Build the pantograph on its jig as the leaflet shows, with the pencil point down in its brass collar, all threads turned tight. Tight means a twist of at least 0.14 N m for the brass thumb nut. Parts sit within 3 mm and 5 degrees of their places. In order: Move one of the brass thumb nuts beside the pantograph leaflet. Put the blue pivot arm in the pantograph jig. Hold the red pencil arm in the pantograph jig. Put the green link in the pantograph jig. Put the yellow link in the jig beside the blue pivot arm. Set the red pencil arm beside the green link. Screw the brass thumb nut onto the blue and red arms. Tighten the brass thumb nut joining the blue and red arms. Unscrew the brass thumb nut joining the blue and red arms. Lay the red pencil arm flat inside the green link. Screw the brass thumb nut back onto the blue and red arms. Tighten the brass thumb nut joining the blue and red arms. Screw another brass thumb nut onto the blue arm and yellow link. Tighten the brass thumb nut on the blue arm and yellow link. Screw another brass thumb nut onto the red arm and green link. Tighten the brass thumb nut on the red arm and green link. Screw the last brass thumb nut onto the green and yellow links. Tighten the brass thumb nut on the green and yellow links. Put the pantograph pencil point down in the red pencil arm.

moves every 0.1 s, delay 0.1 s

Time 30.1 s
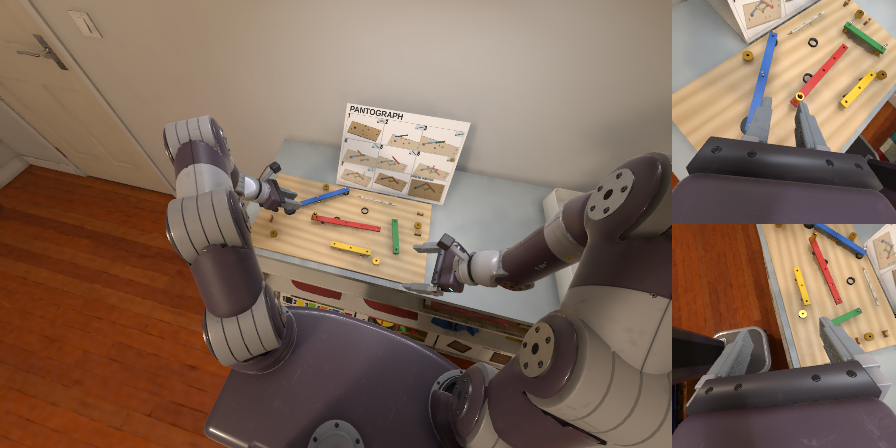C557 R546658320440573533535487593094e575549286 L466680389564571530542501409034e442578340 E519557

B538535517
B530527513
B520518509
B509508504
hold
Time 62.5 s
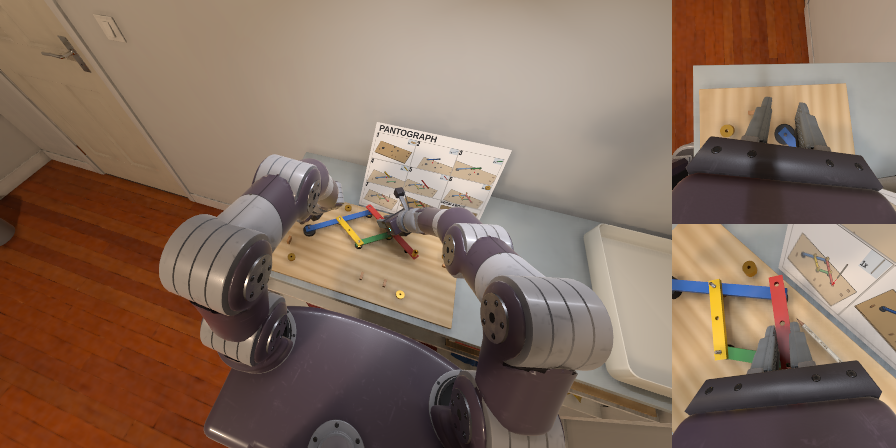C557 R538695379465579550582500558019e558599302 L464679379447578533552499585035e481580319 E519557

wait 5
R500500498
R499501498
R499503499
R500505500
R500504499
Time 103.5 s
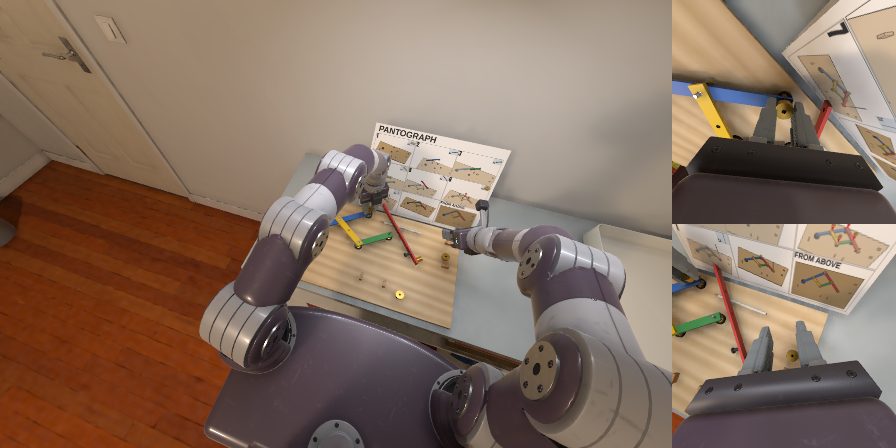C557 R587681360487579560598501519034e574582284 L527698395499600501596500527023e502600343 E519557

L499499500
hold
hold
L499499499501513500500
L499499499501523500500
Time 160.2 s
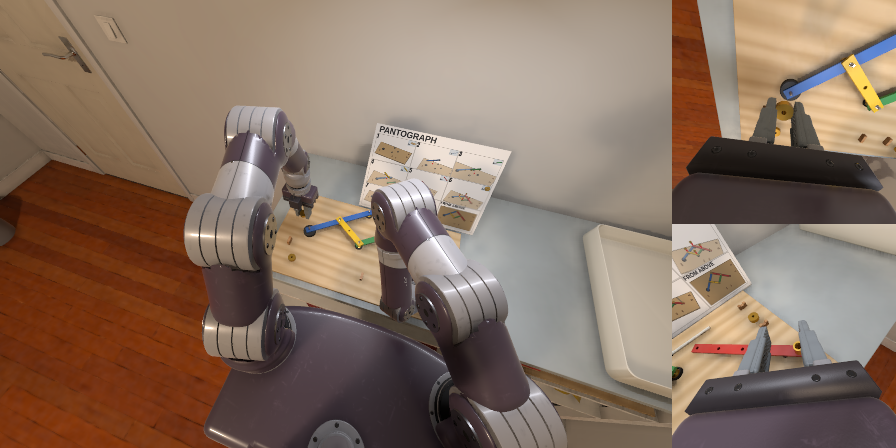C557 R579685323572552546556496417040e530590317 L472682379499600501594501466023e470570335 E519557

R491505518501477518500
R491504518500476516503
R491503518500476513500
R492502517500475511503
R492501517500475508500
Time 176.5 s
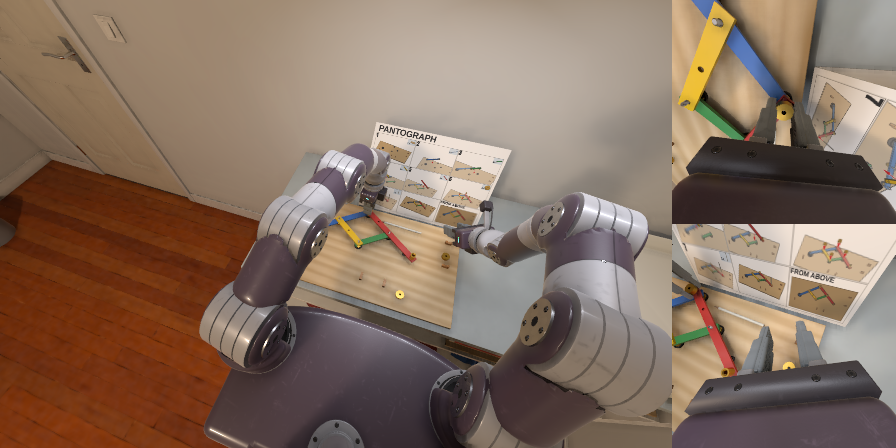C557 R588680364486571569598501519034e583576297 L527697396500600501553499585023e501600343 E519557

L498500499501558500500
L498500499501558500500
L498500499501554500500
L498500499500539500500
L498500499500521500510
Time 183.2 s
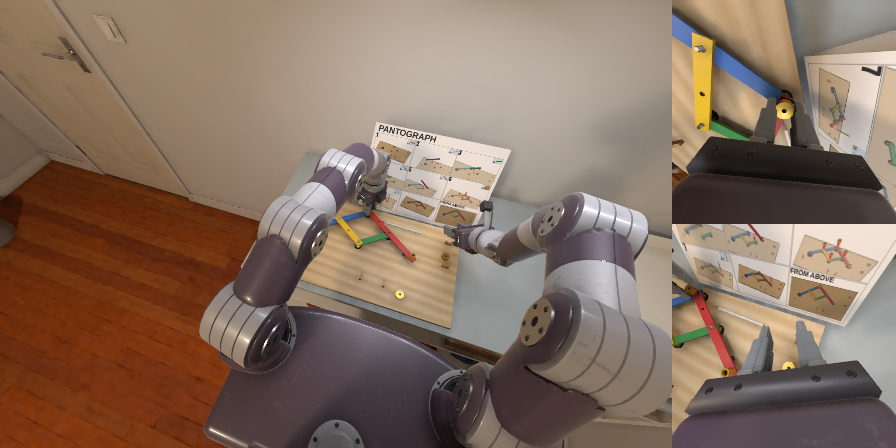C557 R588680364486571569598501519034e583576297 L527697395500600501576499565023e501600343 E519557

L497500500501554500500
L497500500501538500500
L498499500501521500510
L498499500501508500500
hold
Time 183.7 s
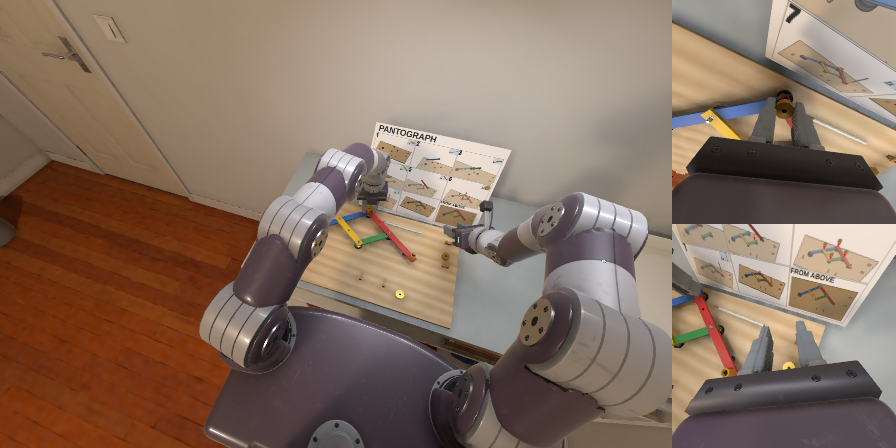C557 R588680364486571569598501519034e583576297 L527697395500600501600500492034e501599343 E519557

L499499500500500500500
L499499500500496500500
L499499499500477500500
L499499499500456500500
L500499499500445500500
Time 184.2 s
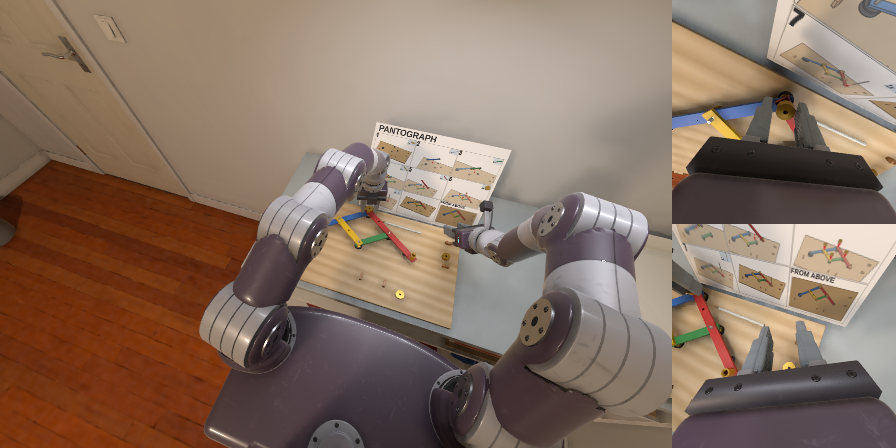C557 R588680364486571569598501519034e583576297 L527697395500600501600500503033e501599343 E519557

L500499499500442500500
L499499499500442500500
L499498499500442500500
L499498499500443500500
L500499499499443500500
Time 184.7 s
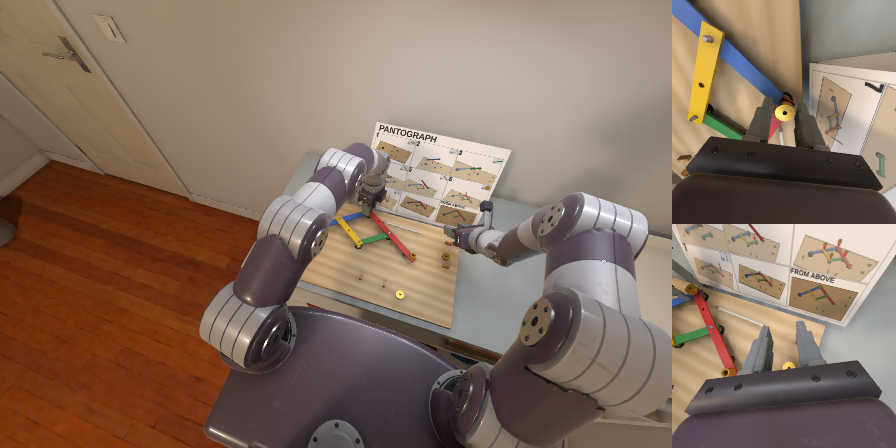C557 R588680364486571569598501519034e583576297 L527697395500600502549499587033e501599343 E519557

L499499499499442500500
L499499499500442500500
L499499499500442500500
L500499499500443500500
L499499499500443500500
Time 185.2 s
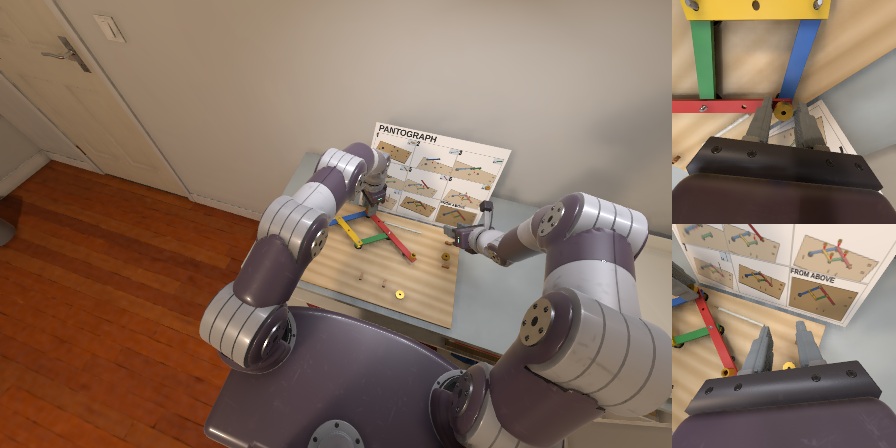C557 R588680364486571569598501519034e583576297 L527697395499600502450498587033e501599343 E519557

L499499499500442500500
L499499499500442499500
L500499499500442499500
L499499499500443500500
L499499499500443500500
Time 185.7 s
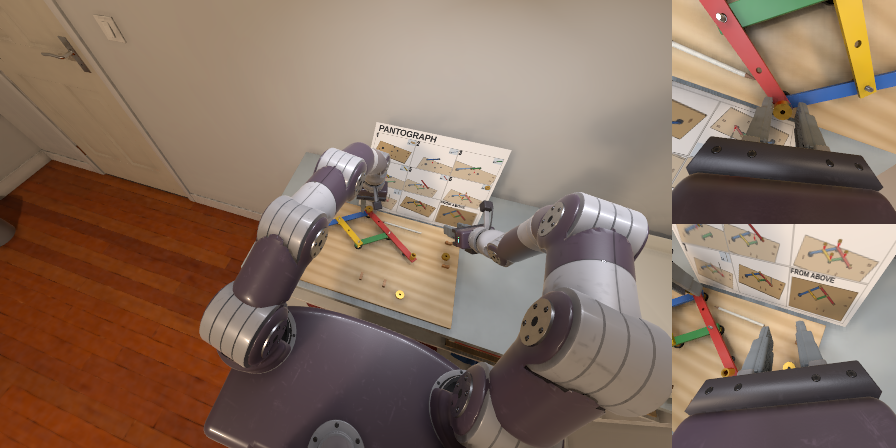C557 R588680364486571569598501519034e583576297 L527697395500600502400500500033e501599343 E519557

L499499500500442500500
L500499500500442500500
L500499499500442500500
L499499499500443499500
L499499499500443499500
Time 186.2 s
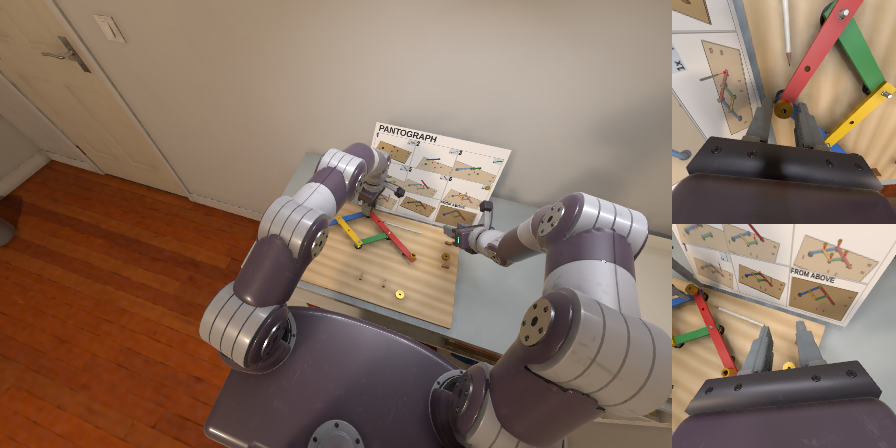C557 R588680364486571569598501519034e583576297 L527697395499600501449501414033e502600343 E519557

L499499499500443500500
L499499499500442500500
L499499499500445500500
L500499499500461500500
L500499499500479500467
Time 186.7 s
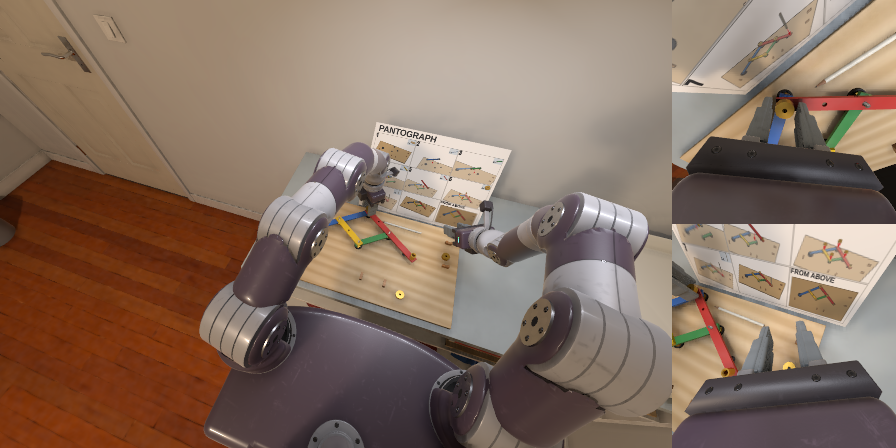C557 R588680364486571569598501519034e583576297 L527697395500600501548501412033e501599343 E519557

hold
L499499499500498500500
hold
hold
hold
L499499499500523500500
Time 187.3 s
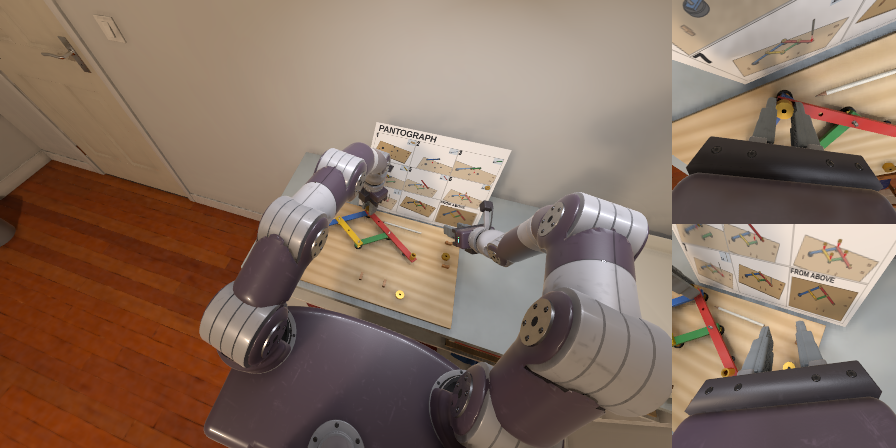C557 R588680364486571569598501519034e583576297 L527697395500600501564501423023e501599343 E519557

L499499499501547500500
L499499499501557500500
L499499499500557500500
L499499499500558500500
L499499499500558500500
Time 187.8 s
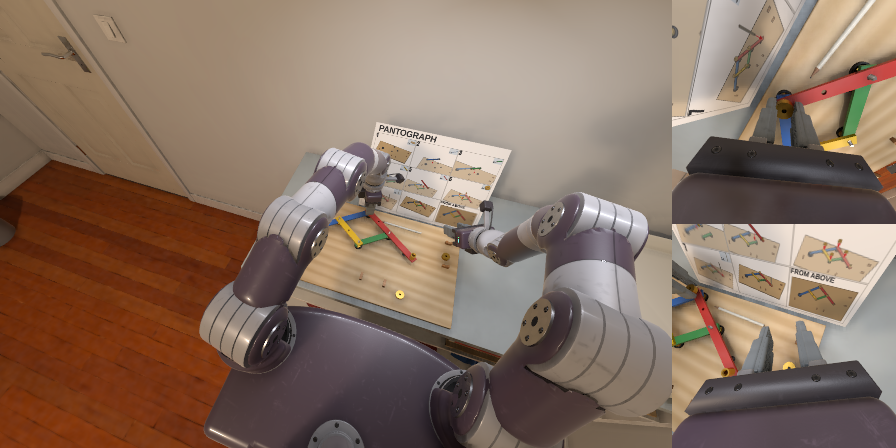C557 R588680364486571569598501519034e583576297 L527697395500600502496502400023e501599343 E519557

L499499499500558500500
L499499499500557500500
L499499499500557501500
L498499499500558501500
L498499499500558500500
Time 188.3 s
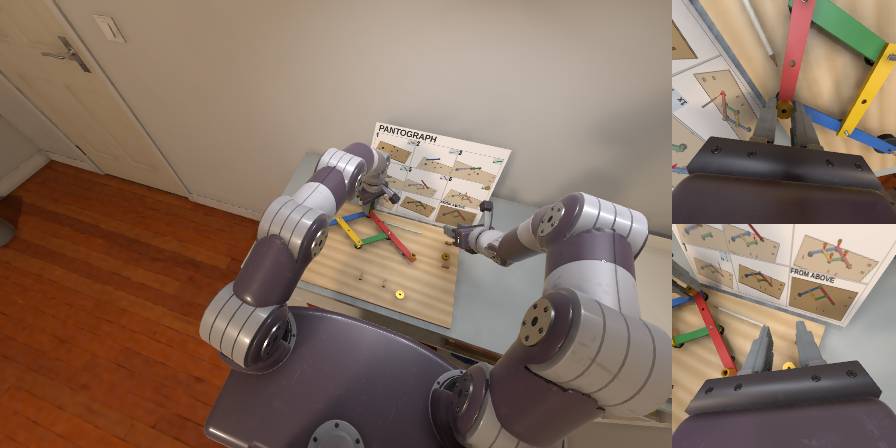C557 R588680363486571569598501519034e583576297 L527697395500600502412500453023e501599343 E519557

L498499498500558500500
L498499498500558500500
L498499498500558500500
L497499499500558500500
L497499499501558501500
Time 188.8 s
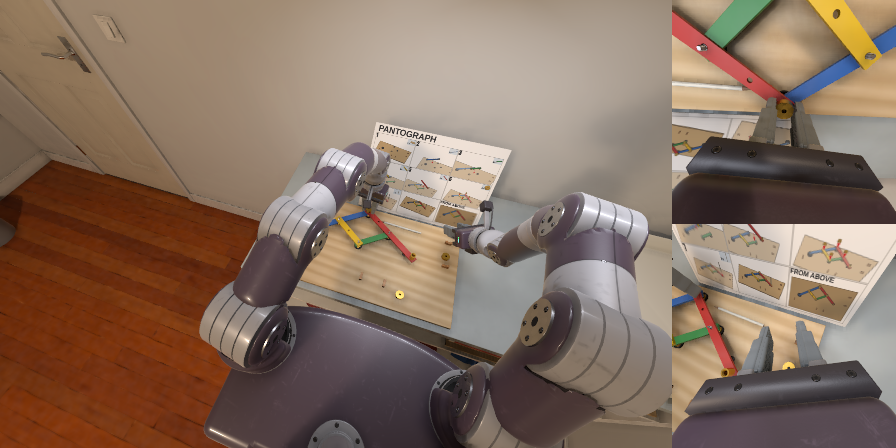C557 R588680363486571569598501519034e583576296 L527697395500600501415499553023e501599343 E519557

L497499498501557501500
L497499499501557501500
L497499499500558500500
L497500499500558500500
L497500499501557500500
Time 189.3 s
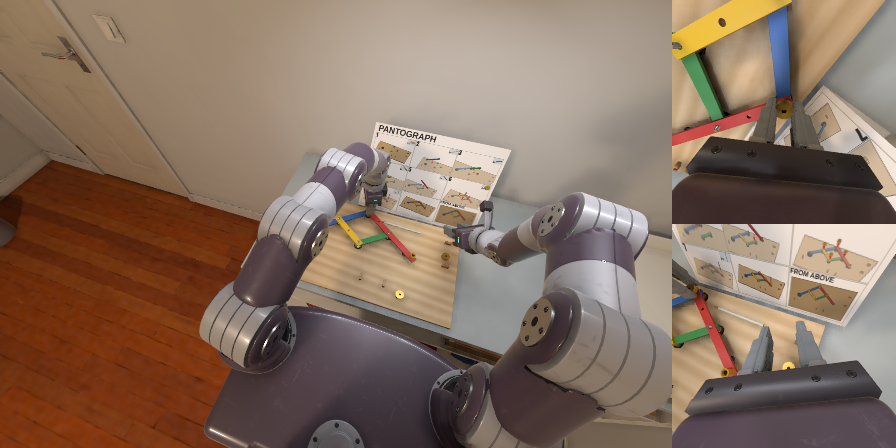C557 R588680363486571569598501519034e582576297 L527697395500600501503499600023e501599343 E519557

L497500499501558501500
L497500500501558501500
L497499500501558500500
L497499500501557500500
L497499500501554500500
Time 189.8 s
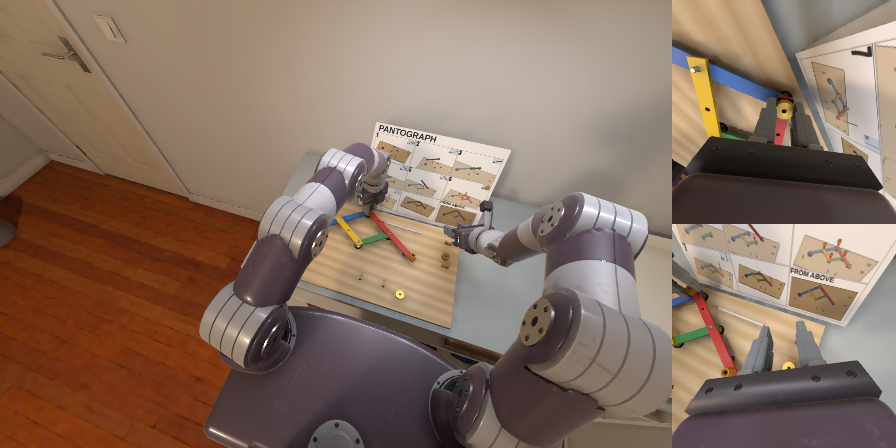C557 R588680364486571569598501519034e583576297 L527697395500600501588500547023e501599343 E519557

L498499500500539500500
L498499500500521500510
L498499500501508500500
L498499499501499500500
L499499499500477500500
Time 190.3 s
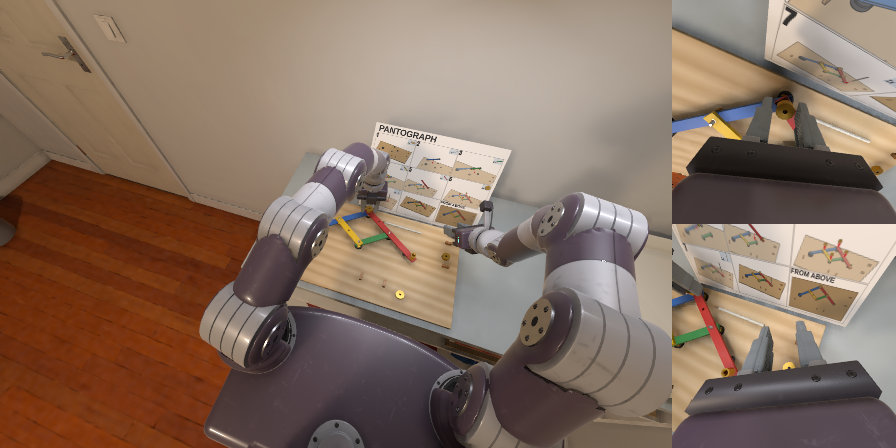C557 R588680364486572569598501519034e583576297 L527697395500600501600500490033e501599343 E519557

L500499499500455500500
L500499499500444500500
L500499499500443500500
L499498499500442500500
L499498499500442500500
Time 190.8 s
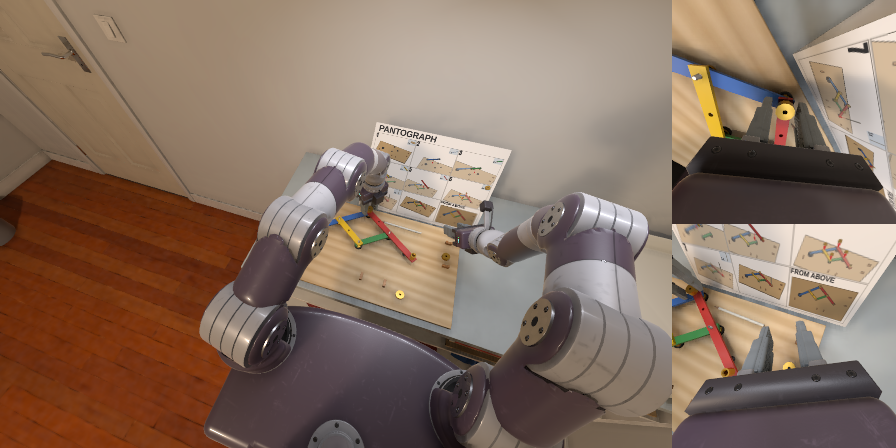C557 R588680364486571569598501519034e583576297 L527697395500600502581499559033e501599343 E519557

L499499499500442500500
L499499499499443500500
L499499499499443500500
L499499500500442500500
L500499499500442500500
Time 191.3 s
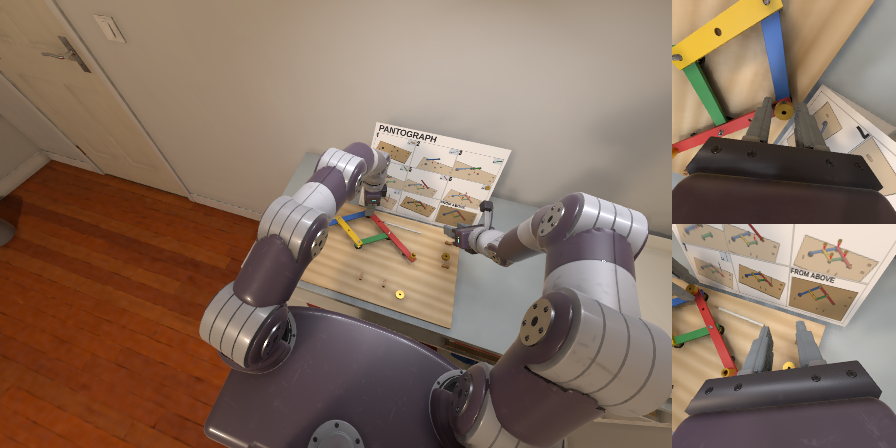C557 R588680364486571569598501519034e583576297 L527697395499600501490499599033e501599343 E519557

L500499499500443500500
L499499499500443500500
L499499499500442500500
L499499499500442499500
L499499499500442499500
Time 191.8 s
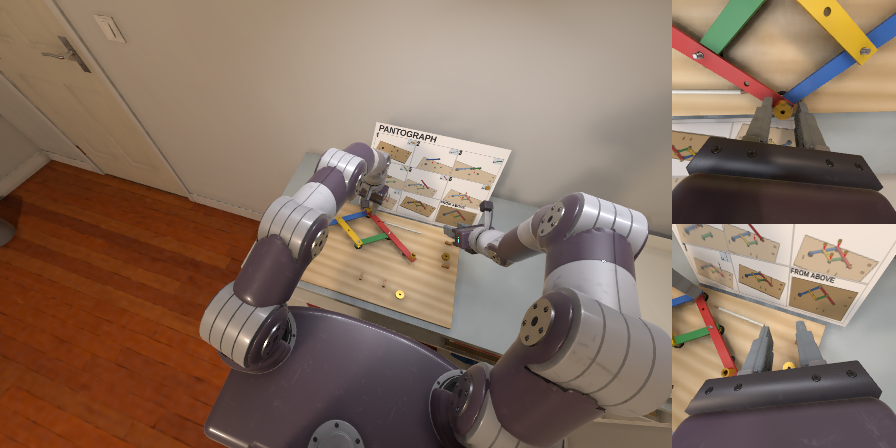C557 R588680364486571569598501519034e583576297 L527697395499600502409499541033e502599343 E519557

L499499499500442500500
L500499499500443500500
L500499499500443500500
L499499499500443500500
L499499499500442500500
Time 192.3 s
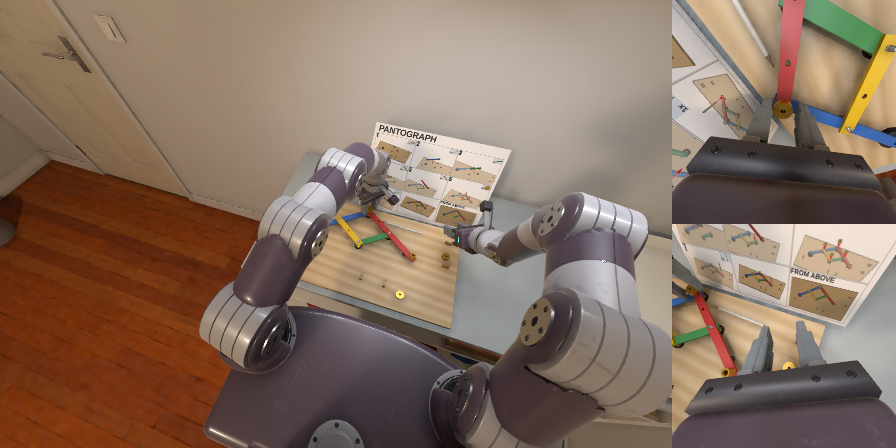C557 R588680364486571569598501519034e583576297 L527697395499600502419500442033e502599343 E519557

L499499499500442499500
L499499499500442499500
L499499499500443500500
L500499499500443500500
L500499499500445500500
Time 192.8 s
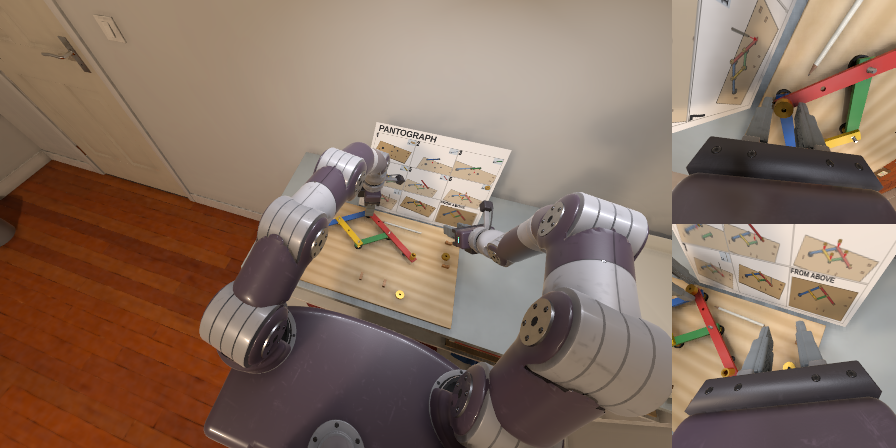C557 R588680364486571569598501519034e583576297 L527697395499600501509501400033e501599343 E519557

L499499499500461500500
L499499500500479500467
L499499500500492500500
hold
L499499499
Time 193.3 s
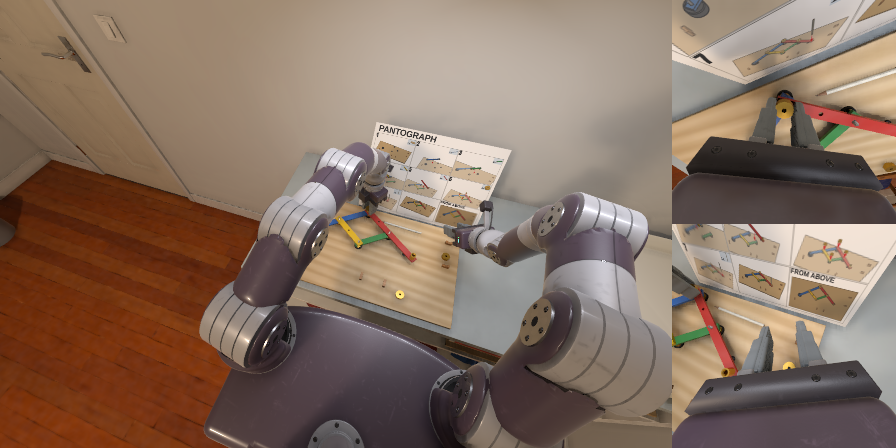C557 R588680364486571569598501519034e583576297 L527697395500600501564501423024e501599344 E519557

hold
hold
L499499499501523500500
L499499499501546500500
L499499499500557500500
L499499499500558500500
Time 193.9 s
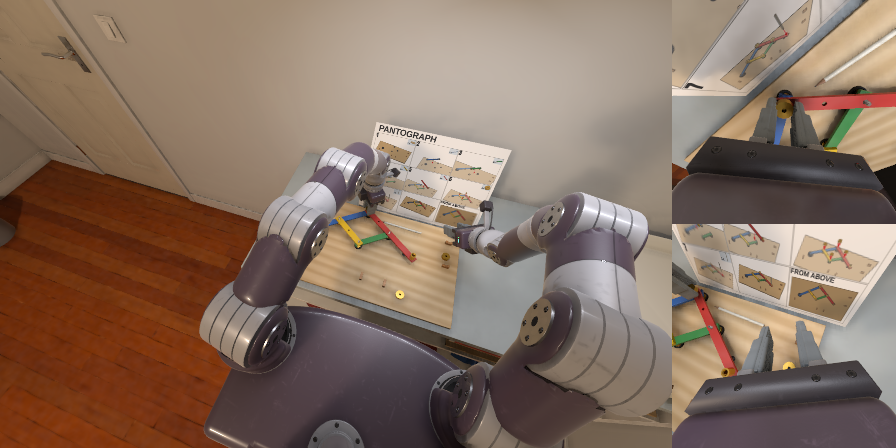C557 R588680364486571569598501519034e583576297 L527697395500600502526502404023e502599343 E519557

L499499499500558500500
L499499499500558500500
L499499499500557501500
L499499499500557501500
L499499499500558501500
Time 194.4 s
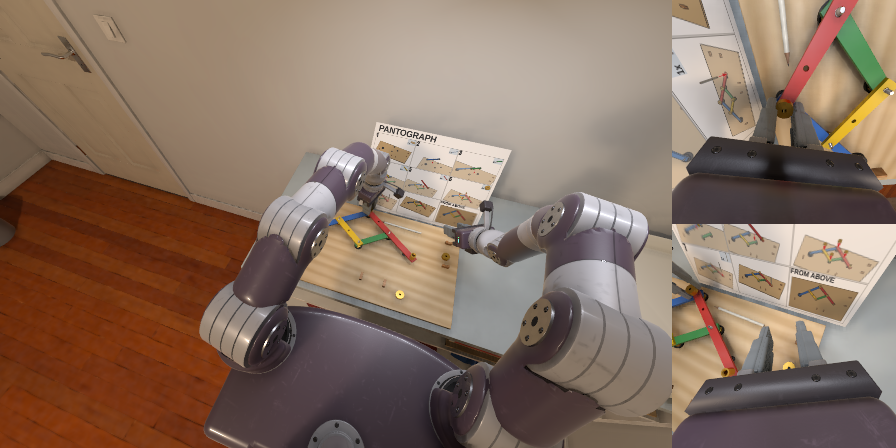C557 R588680364486571569598501519034e583576297 L527697395500600502430501429023e501599343 E519557

L499499498500558500500
L498499498500558500500
L498499498500558501500
L498499498500557501500
L498499498500557501500
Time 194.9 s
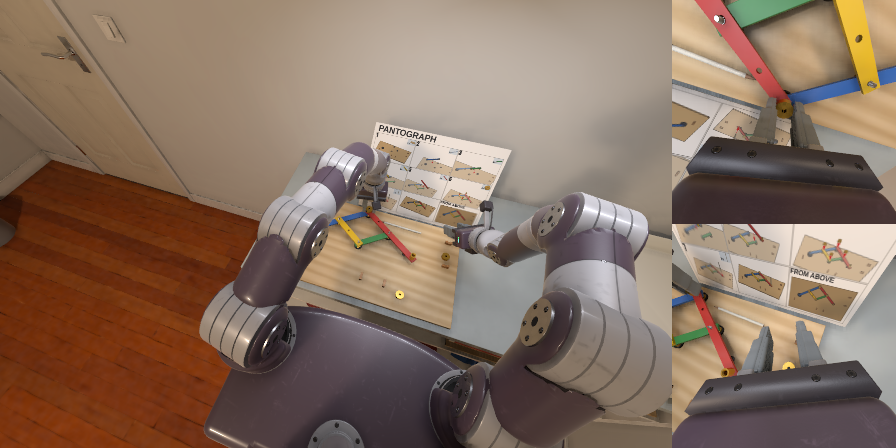C557 R588680363486571569598501519034e583576296 L527697395500600502403499525023e501599343 E519557

L497499498500558500500
L497499499500558500500
L497500499500557501500
L497500499500557501500
L497500499501558501500
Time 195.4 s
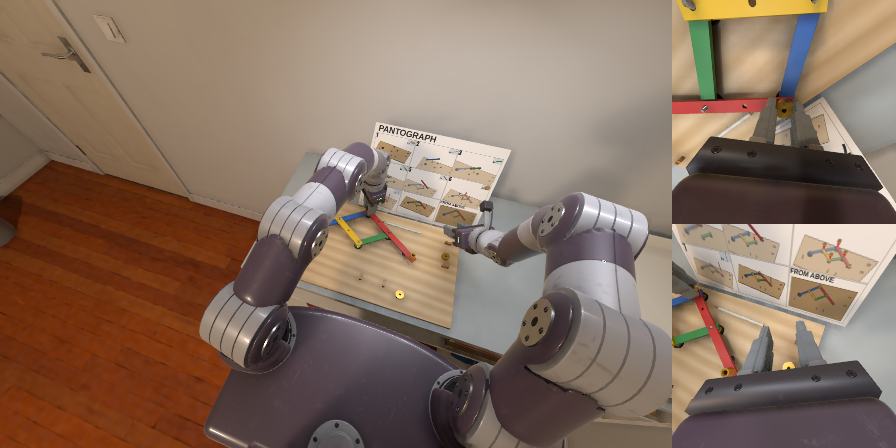C557 R588680363486571569598501519034e583576297 L527697395500600501472499596023e501599343 E519557

L497500499501558500500
L497500499501558500500
L497500499501558500500
L497500500501558501500
L497500500501558501500
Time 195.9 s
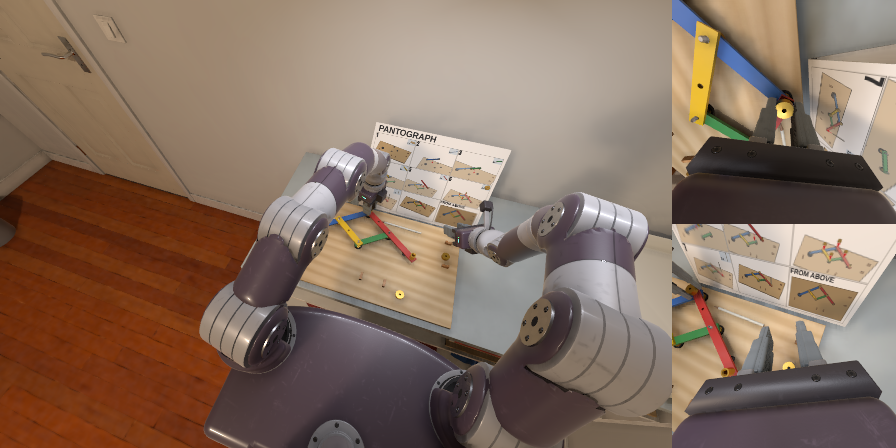C557 R588680364486571569598501519034e583576297 L527697395500600501569499572023e501599343 E519557

L497499500501557500500
L497499500501554500500
L497499500501539500500
L498499500501521500510
L498499500500508500500
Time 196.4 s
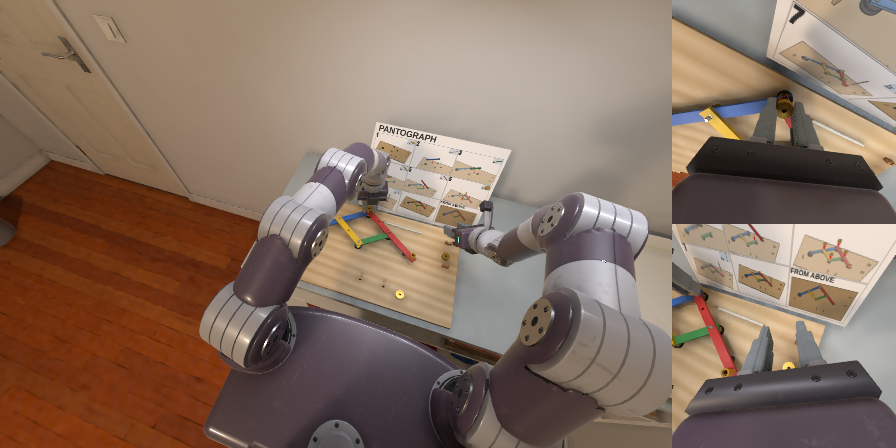C557 R588680364486571569598501519034e583576297 L527697395500600501600500494023e501599343 E519557

hold
hold
L499499499501496500500
L499499499500479500500
L500499499500459500500
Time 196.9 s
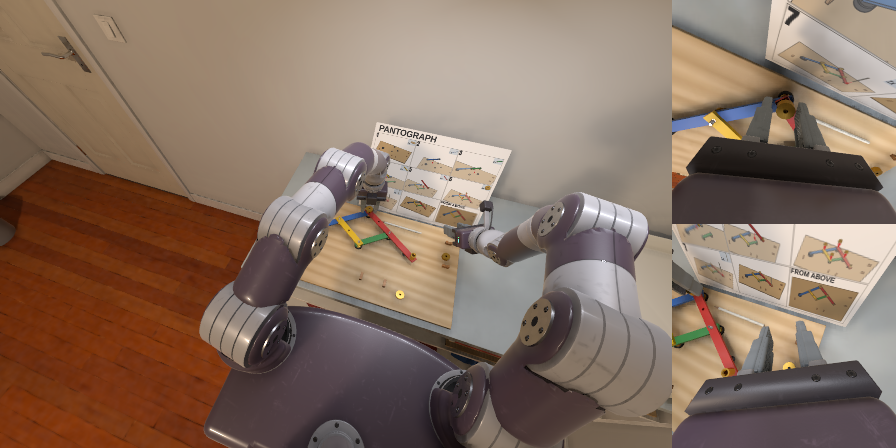C557 R588680364486571569598501519034e583576297 L527697395500600502600500495033e501599343 E519557

L500499500500449500500
L499499499500447500500
L499499499500447500500
L499499499500447500500
L500499499500447500500
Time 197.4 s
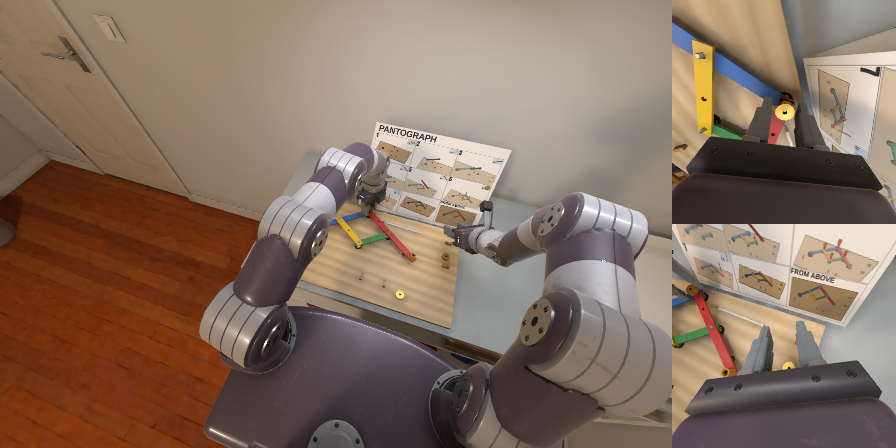C557 R588680364486571569598501519034e583576297 L527697395500600502565499576033e501599343 E519557

L499498499500447500500
L499499499500447500500
L499499499499447500500
L500499499499446500500
L499499499500446500500
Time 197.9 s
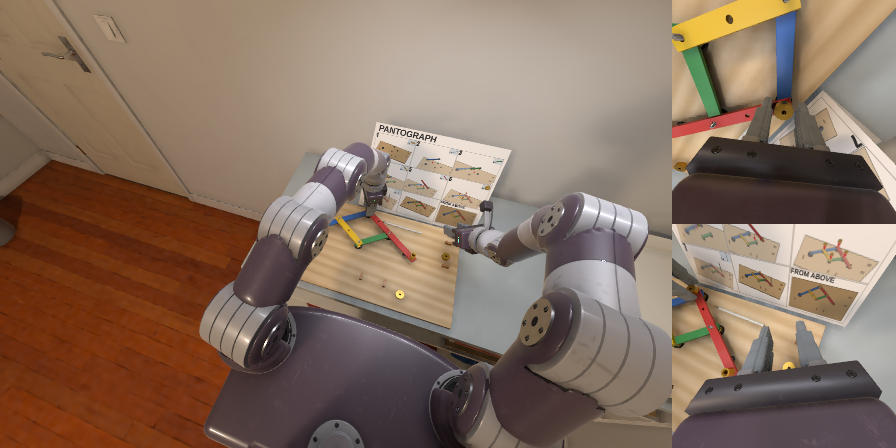C557 R588680364486571569598501519034e583576297 L527697395499600501474499597033e502599343 E519557

L499499499500447500500
L499499499500447500500
L499499499500447500500
L499499499500447500500
L500499499500447499500
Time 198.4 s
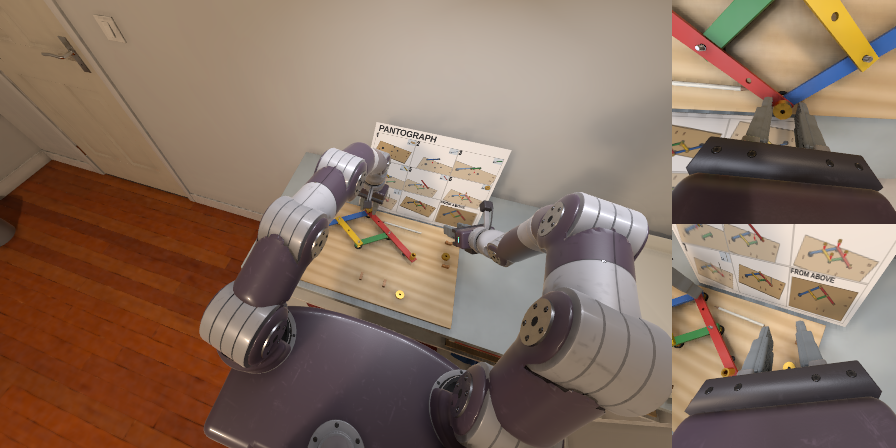C557 R588680364486571569598501519034e583576297 L527697395499600501406499534033e502599343 E519557

L500499499500447499500
L499499499500447500500
L499499499500450500500
L499499499500464500500
L499499499500480500467
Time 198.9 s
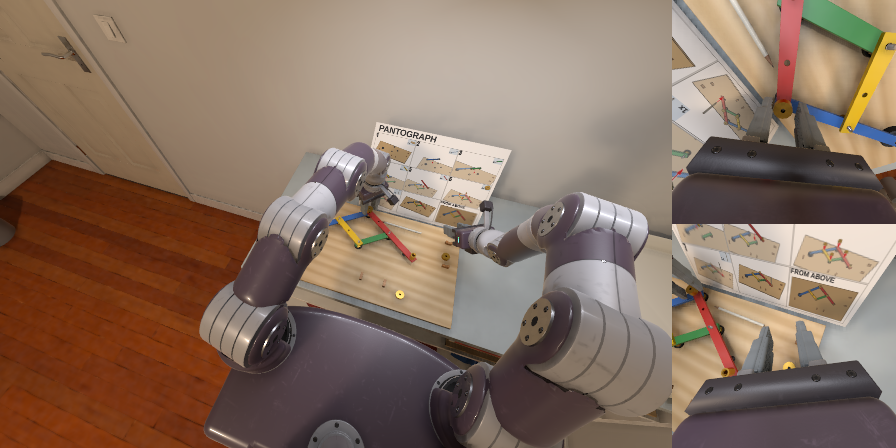C557 R588680364486571569598501519034e583576297 L527697395499600501416500446033e502599343 E519557

L499499499500492500500
hold
hold
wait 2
L499499499500522500500
L499499499500544500500
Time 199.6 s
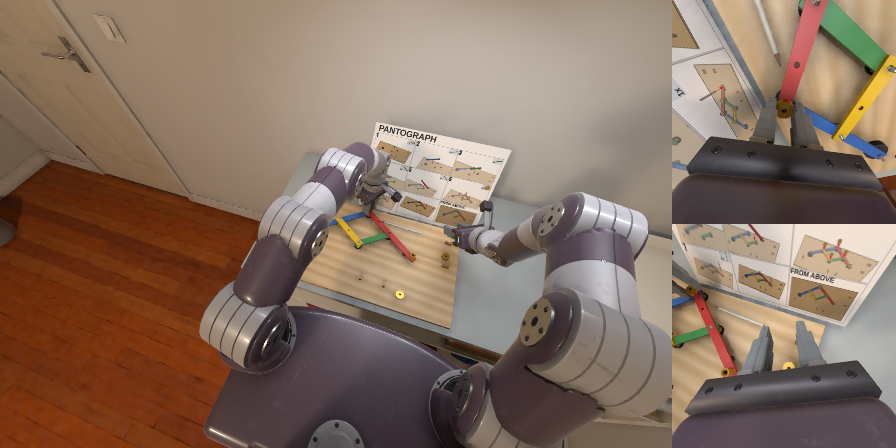C557 R588680363486571569598501519034e583576297 L527697395499600502423500436023e501599343 E519557

L499499499500554500500
L498499499500555500500
L498499499500555500500
L498499499500555500500
L498499498500554500500
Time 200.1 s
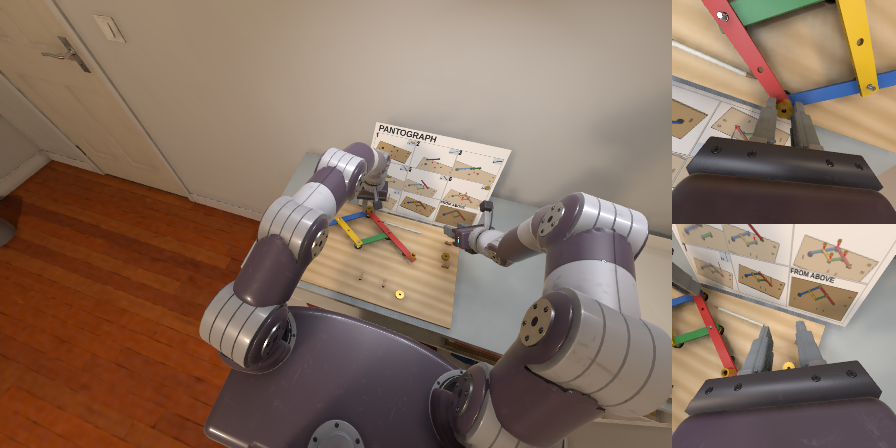C557 R588680363486571569598501519034e583576297 L527697395500600501402499521023e501599343 E519557

L498499498500554500500
L498499499500555500500
L497500499500555500500
L497499499501555500500
L497499499501554500500
